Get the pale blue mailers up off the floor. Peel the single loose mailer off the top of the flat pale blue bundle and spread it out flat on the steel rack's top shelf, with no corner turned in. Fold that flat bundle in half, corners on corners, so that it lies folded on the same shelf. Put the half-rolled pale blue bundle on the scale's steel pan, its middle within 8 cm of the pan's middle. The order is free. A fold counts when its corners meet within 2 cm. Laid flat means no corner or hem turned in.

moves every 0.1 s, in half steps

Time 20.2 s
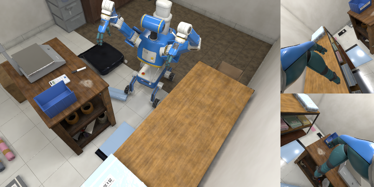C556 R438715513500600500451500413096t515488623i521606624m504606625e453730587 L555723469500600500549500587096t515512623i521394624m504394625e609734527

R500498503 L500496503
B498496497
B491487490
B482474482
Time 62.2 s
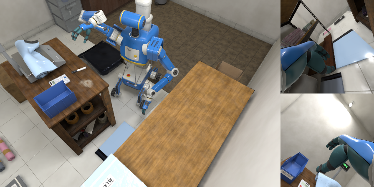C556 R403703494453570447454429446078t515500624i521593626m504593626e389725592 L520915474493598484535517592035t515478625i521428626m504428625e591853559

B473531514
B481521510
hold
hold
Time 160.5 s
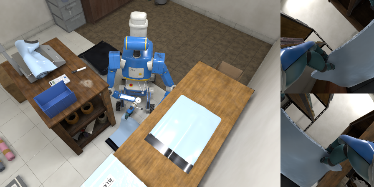C556 R469932462458574448453433442007t515527625i522550626m508550626e423892522 L510931428458575448547566558007t518473626i522452625m507450626e589892530

R500450503e500454500 L501448501e501456501
R500450500e500456500 L500448500e500456500
R500454500e500456500 L501452501e499458501
R500450500e500456500 L501448501e501454499
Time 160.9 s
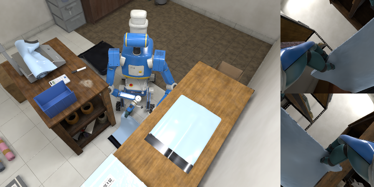C556 R469923462458575448453433442007t515527625i522550626m508550626e423883522 L510923428458575448547566558007t518473626i522452625m507450626e589883531

R500450503e500454500 L500448503e500454500
R500448503e500454500 L500446500e501452499
R500450503e500454500 L500448500e500454500
R500448500e501454499 L501446501e504452499
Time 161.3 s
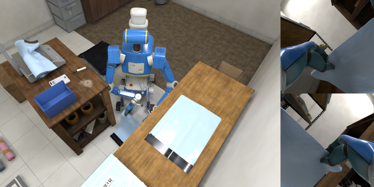C556 R469914462458575448453433442007t515527625i522550626m508550626e423874522 L510914428458575448547566558008t518474626i522452625m507450626e589874531

R500448500e501454499 L500448503e501454501
R501446501e500454500 L501444501e503452500
R500450503e500454500 L500448503e500456500
R500448503e500454500 L501446501e501452499
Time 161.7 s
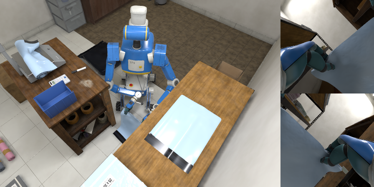C556 R469905462458575448453433442007t515527625i522550626m508550626e423865522 L510904428458575448547566558008t518474626i522452625m507451626e589865531

R499448501e500454500 L500446503e501452499
R499446501e501452499 L501444501e501452499
R500448503e501452499 L500446503e500454500
R500450503e501454499 L500448503e500454500
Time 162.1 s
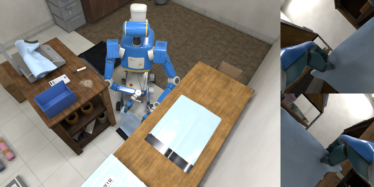C556 R469896462458575448453433442007t515527625i522550626m508550626e423856522 L510895428458575448547566558008t518474626i522452625m507451626e589856531

R501448501e501454499 L500446503e501452499
R500448503e501454499 L501446501e501454499
R500448503e500454500 L501444501e501454499
R499450501e500456500 L500448503e500456500
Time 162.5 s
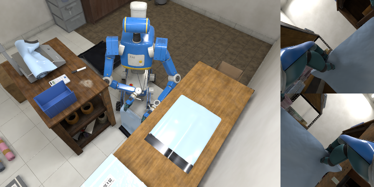C556 R469887462458575448453433442007t515527625i522550626m508550626e423847522 L510886428458575448547566558008t518474626i522452625m507451626e589846531

R499450501e500456500 L500448503e500456500
R500452503e503456500 L500450503e496458501
R500458503e504456502 L501456501e491462505
R500466503e504464502 L501466501e493468504
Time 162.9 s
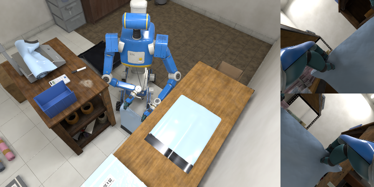C556 R469879461458575448453433442007t515527625i522550626m508550626e423838522 L510879428458575448547566558008t518474626i522452625m507451626e588838531

R500476503e503476500 L500476503e497478500
L500484503e501488499
Le503496497
L500490503497500500500
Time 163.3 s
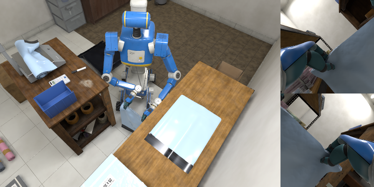C556 R469878462458575448453433442007t515527625i522550626m508550626e424835522 L510877428458575448547566558008t518474626i522452625m507451626e587836532

R500490503
hold
hold
L500488503
